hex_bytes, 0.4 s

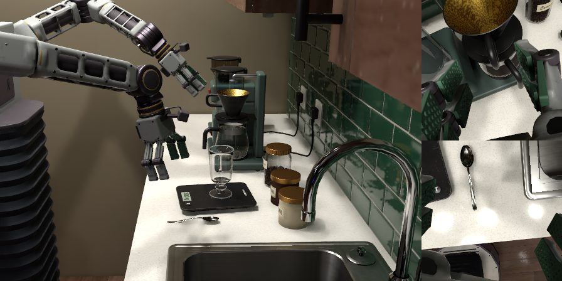R -97 447 1129, 28 96 0, -35 10 -93, 112. L -42 344 1625, 71 71 -6, -9 0 -100, 60. Camera 620, 0 31 95, 100 -1 0

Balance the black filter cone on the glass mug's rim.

8057FE8058008008000007F5807A00800800800779
